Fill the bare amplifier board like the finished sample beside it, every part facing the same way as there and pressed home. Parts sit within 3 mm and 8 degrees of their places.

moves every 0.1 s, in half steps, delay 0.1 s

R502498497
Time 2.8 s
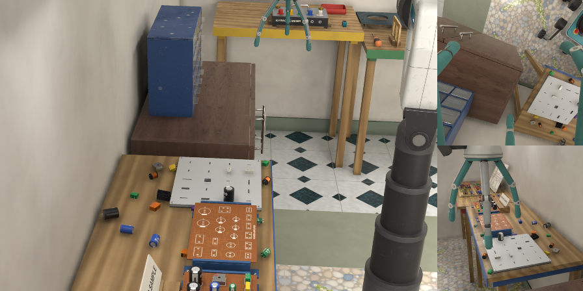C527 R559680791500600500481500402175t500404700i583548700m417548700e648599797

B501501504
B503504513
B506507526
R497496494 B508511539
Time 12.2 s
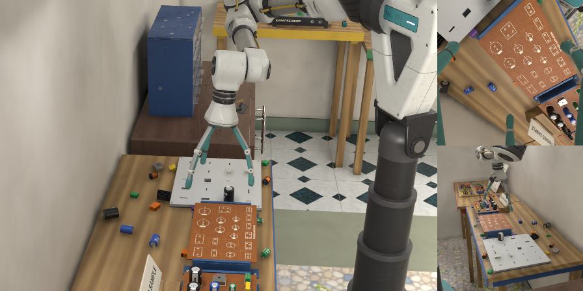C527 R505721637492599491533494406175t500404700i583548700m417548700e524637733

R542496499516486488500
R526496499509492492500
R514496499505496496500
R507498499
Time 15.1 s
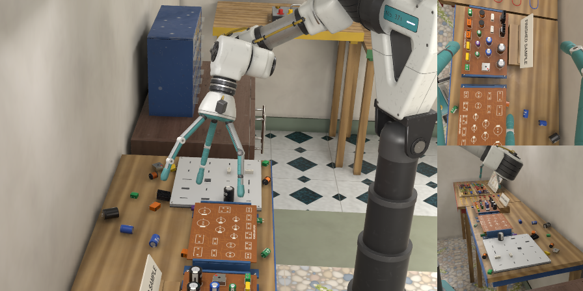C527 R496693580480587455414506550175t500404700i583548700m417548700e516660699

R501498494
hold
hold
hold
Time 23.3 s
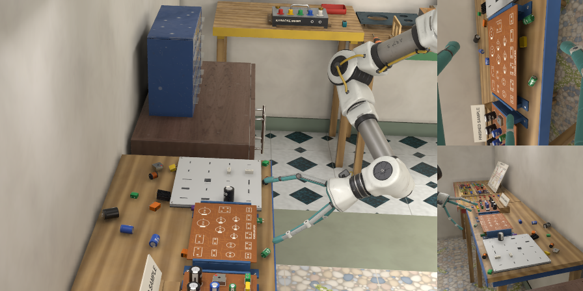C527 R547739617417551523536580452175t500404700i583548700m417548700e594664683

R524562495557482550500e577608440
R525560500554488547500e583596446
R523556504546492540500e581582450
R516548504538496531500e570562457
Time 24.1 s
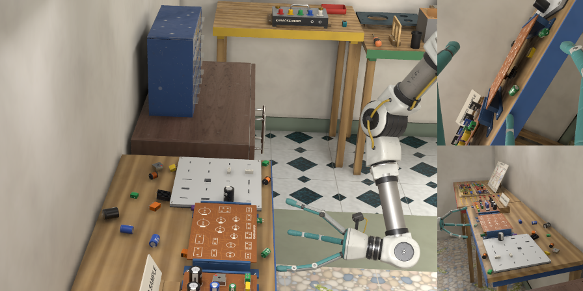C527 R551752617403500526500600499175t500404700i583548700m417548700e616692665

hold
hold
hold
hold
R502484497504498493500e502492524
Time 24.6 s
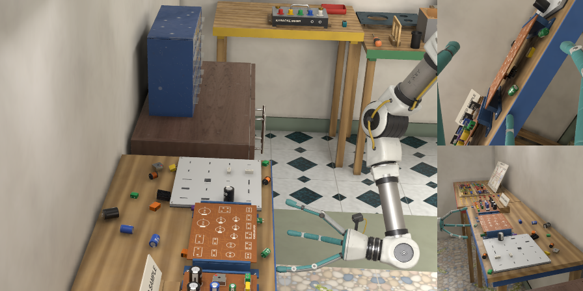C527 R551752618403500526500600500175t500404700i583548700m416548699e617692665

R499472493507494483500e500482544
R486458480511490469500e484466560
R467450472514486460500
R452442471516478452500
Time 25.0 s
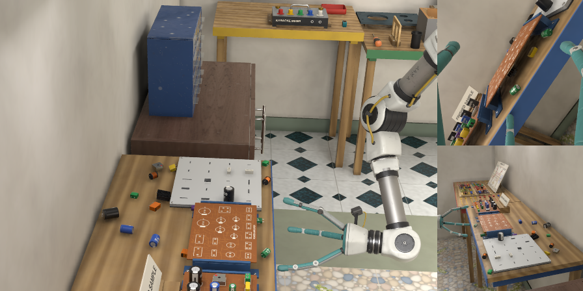C527 R550750616403508523509600503175t500404700i583548700m416548699e616689670

R447440479517470445500
R454442497516462443500
R466446511516456443500
R486452520514452446500
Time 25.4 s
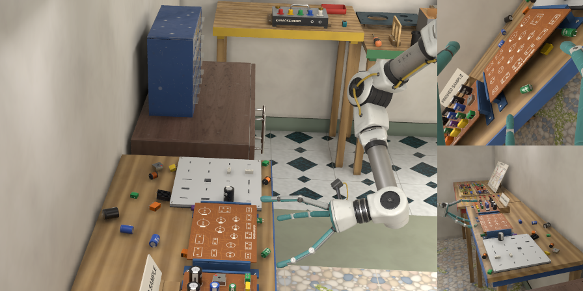C527 R541742612407536511538591516175t500404700i583548700m416548699e608676684

R502458524511448449500
R513466521507444451500e512362605
R515474518504440456500e518366593
R506480510500438459500
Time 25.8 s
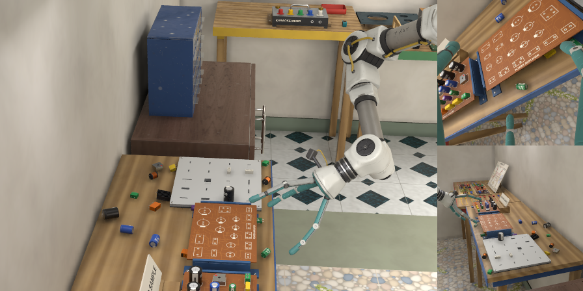C527 R541738615423563489556574537175t500404700i583548700m416548699e606654703

R494486506496436463500
R486488504492440470500
R483492502490446476500
R485496498489456482500
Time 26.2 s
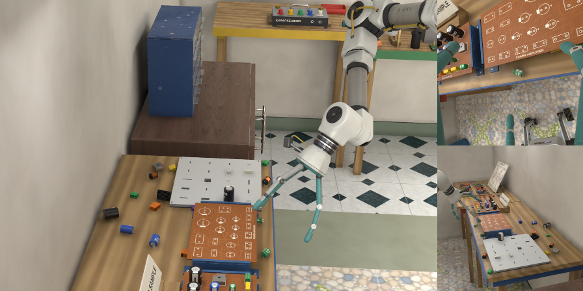C527 R542737615448578465554562557175t500404700i583548700m416548699e608635713

R488500498491468488500
R492500498495480493500
R499500497498490496500
R501498498
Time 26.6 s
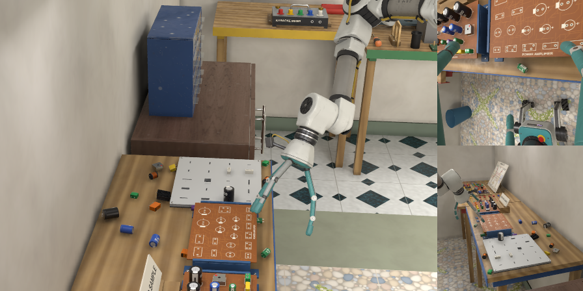C527 R541737614463579451546561564175t500404700i583548700m416548699e606628714

hold
hold
hold
Rt500506500i494497500m505497500
Rt500522505i479488506m519489505
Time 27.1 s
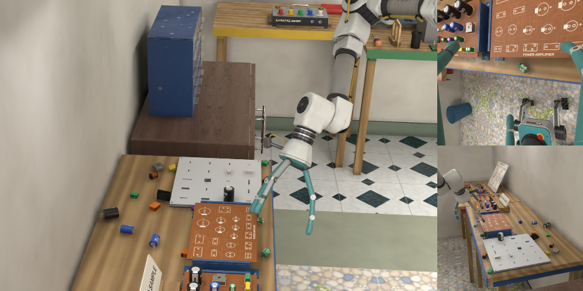C527 R540737614465579450545561565175t500404700i583548700m417548699e605627714

Rt500528506i476486506m524486506
Rt500528505i476486505m524486505
Rt500528503i475486503m525486503
Rt500528501i475486501m525486501
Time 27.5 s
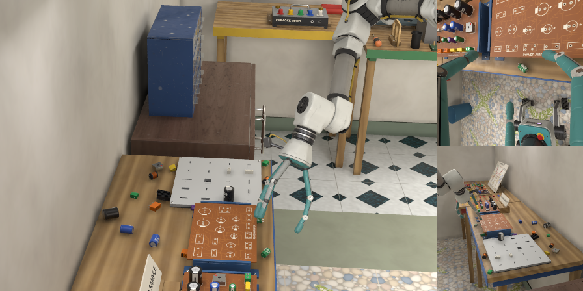C527 R540737614465579450546561565115t500437706i555532706m444532706e605627714

Rt500528499i477487499m524486499
Rt500528497i484490498m518489498
Rt500527495i488493497m513492497
Rt500527493i491495496m510494496
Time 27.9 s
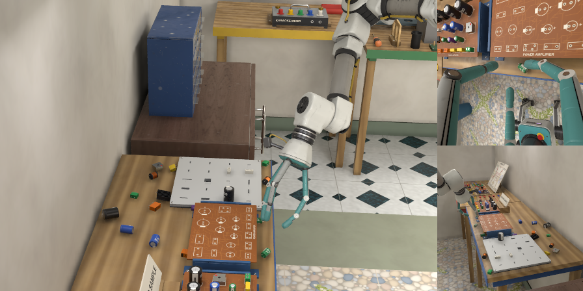C527 R540737614465579450546561565047t500475705i528516705m472516705e605627714

Rt500526492i493496496m508496496
Rt500525490i494496496m506497497
Rt500524488
Rt500523487i498499499
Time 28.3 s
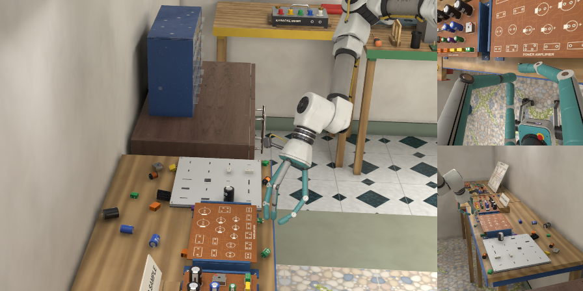C527 R540737614465579450546561565022t500510693i518510700m482510700e605627714

Rt500516489
Rt500521484
Rt500517485
Rt500513486
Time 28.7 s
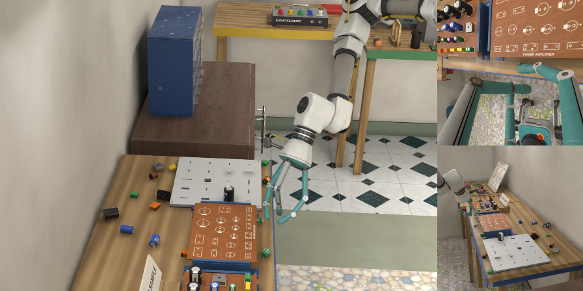C527 R540737614465579450546561565039t500537675i517510700m483510700e605627714

Rt500505492
Rt500502496
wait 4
R502490497
R501486494
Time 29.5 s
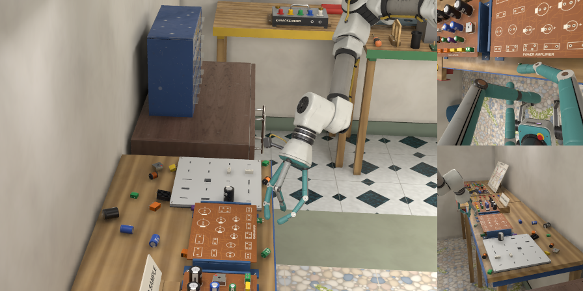C527 R540737614465579450546561565044t500546664i517510700m483510700e605627714

R495508488500498500500
R491542483
R489574482500498500500
R491590483499498502500
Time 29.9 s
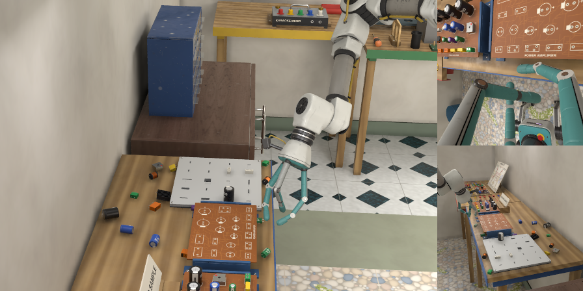C527 R540738613465579450545561565044t500546664i517510700m483510700e603628712

R494588487499498502500
R497578489
R497556489
R497538489
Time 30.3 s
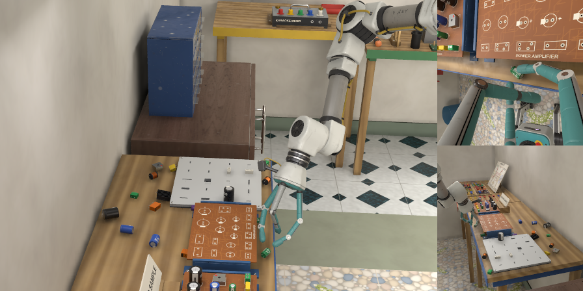C527 R538753611466579449544561566044t500546664i517510700m483510700e601640707

R498520492
R498510495
hold
hold
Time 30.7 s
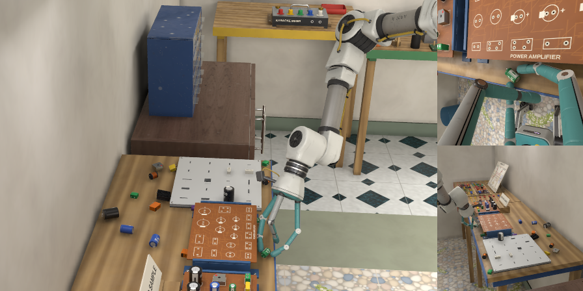C527 R537759609466579449544561566044t500546664i517510699m483509700e601644705

Rm499502500
Ri502502501m499504500
Ri502503501m499505500
Ri503504501m499506500
Ri481490495m520491495
hold
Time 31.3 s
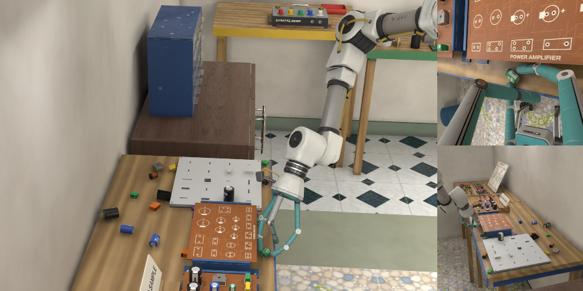C527 R537759609465579449544562565044t500546664i517510699m483510699e601644705

Ri483491495m517491495
Ri486499496m514498496
Ri486502496m514500496
hold
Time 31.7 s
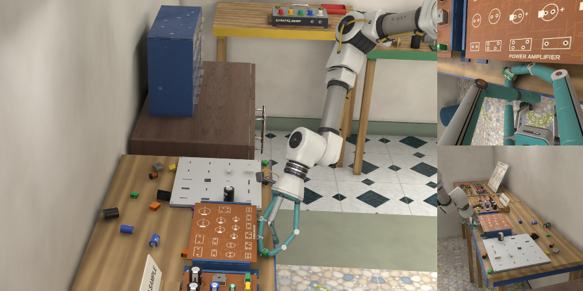C527 R537759609465579449544561566034t500546664i512502699m489504698e601645705

hold
Ri486499496m514498495
hold
hold
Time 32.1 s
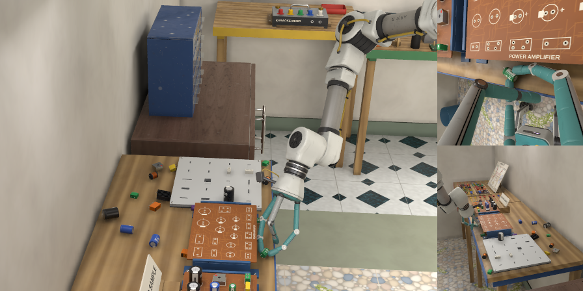C527 R537759610465579449544561566035t500546664i512504699m489505699e601645705

R506478506
R508458514499504497500
R508444518497522489500
R506442517494546478500
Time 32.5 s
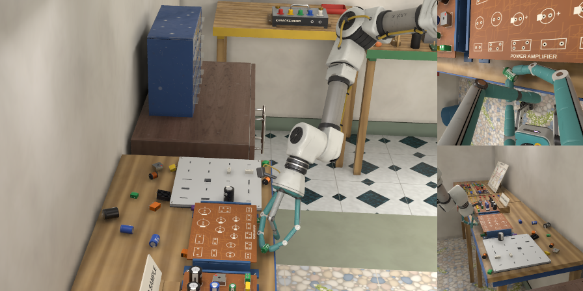C527 R537755611465579450546561565035t500546664i512504699m489505698e602642706

R503446515488570468500
R500452516486586464500
R497458514484594463500
R495464513480598466500
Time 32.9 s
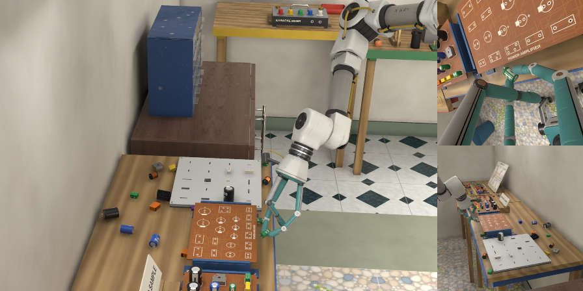C527 R537747615461582459577554535035t500546664i512504699m489505698e604638710

R493468512478600469500
R490472513478600474500
R490474513478602478500
R489476512476602482500
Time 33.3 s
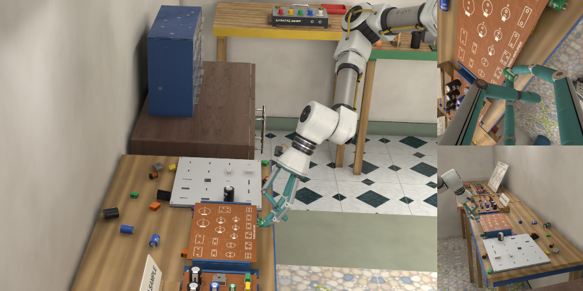C527 R535742618456586473590539478035t500546664i512504699m489505698e606640710

R490480510474602485500
R487482511472604489500
R487486511471604495500
R488488509470604499500
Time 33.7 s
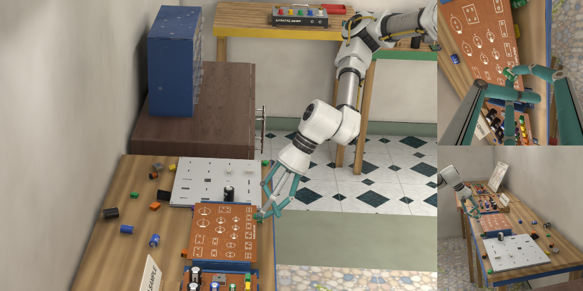C527 R532739622452587487562524426035t500546664i512504699m489505698e606646708

R488490509469602503500e500542475
R487490511467602506500e500542472
R486492513466602511500
R485494510464600514500
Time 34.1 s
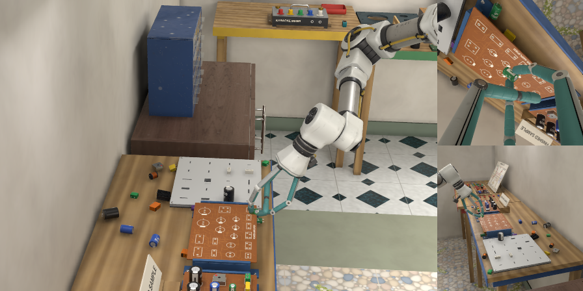C527 R530738625447585502508507401035t500546664i512504699m489505698e606654703

R487498511464600519500
R487498511464598523500
R487500511462598527500
R487502511461596533500e517560457
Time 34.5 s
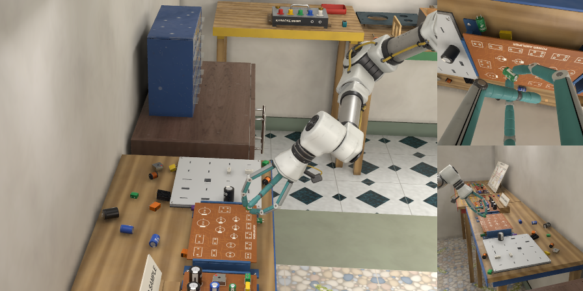C527 R526737628444581516452484414035t500546664i512504699m489505698e607664697

R488504509459594536500
R488506509459592539500
R488508509457588543500
R488510509458586545500
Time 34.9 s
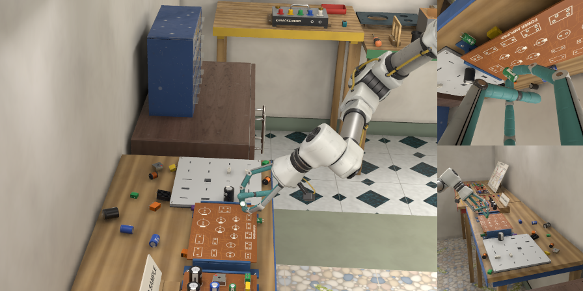C527 R524738631441575530422454458035t500546664i512504699m489505698e610674688

R488514509458584550500e533558443
R489516507457582552500e531554442
R492518507460572551500e529546445
R494520503464560547500e528540451
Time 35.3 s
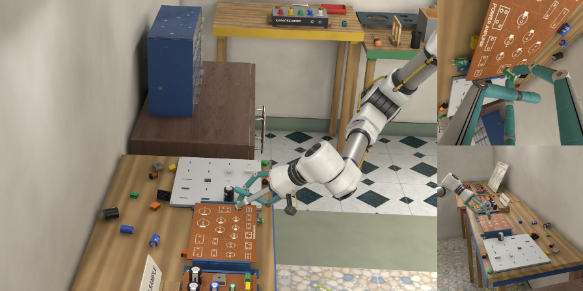C527 R521740633438566542431429511035t500546664i512504699m489505698e616685678

R495528504476542535500e522528464
R496532502485526522500e514518476
R499526502
hold
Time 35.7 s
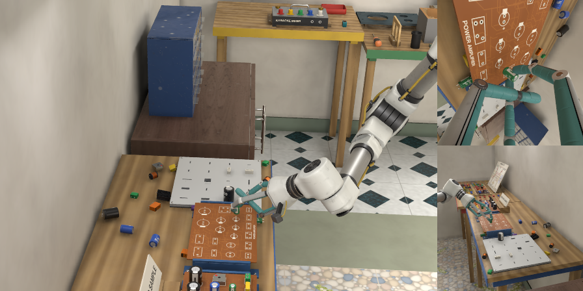C527 R520745635437561549451421536035t500546664i512504699m489505698e619691671

hold
hold
hold
R503498499495500502500
R504500498491502504500
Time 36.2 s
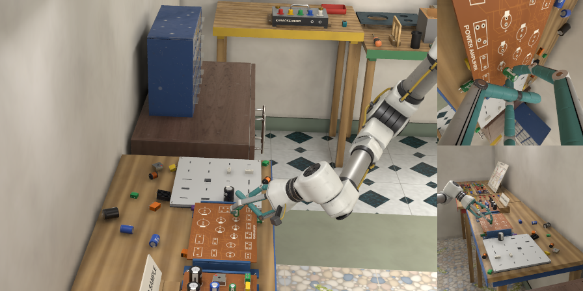C527 R520746635437561549452420537035t500546664i512504699m489505698e620691670

R503502499491502504500
R503504499
R501504498
hold
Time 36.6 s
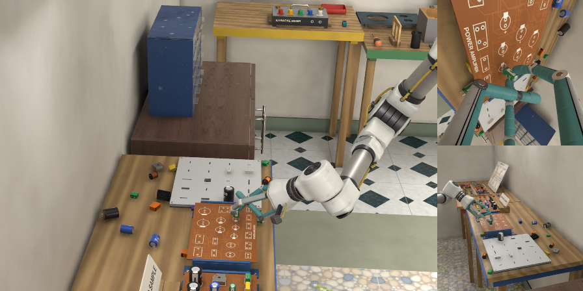C527 R520747634437562547454421541035t500546664i512504699m489505698e621691671

R504504498
R504506498
hold
R504502498
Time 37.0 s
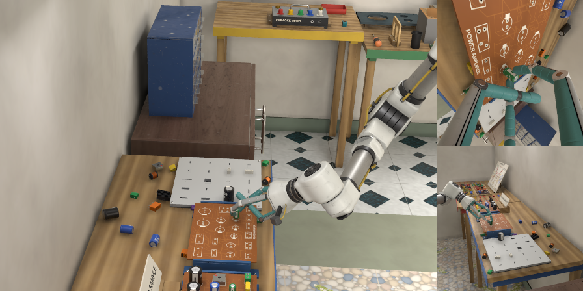C527 R520748634437562547454421541035t500546664i512505699m489506698e621692671

hold
hold
R503504499
R503506499
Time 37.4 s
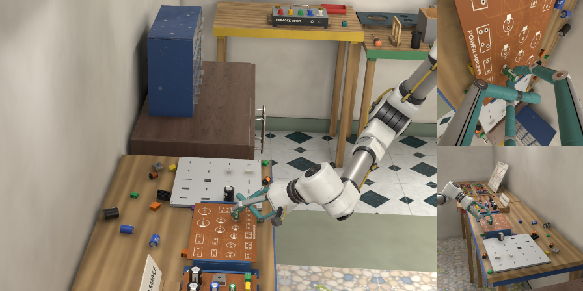C527 R520748634436562547454421541035t500546664i512505699m489507698e621692670

R503506499
hold
hold
hold
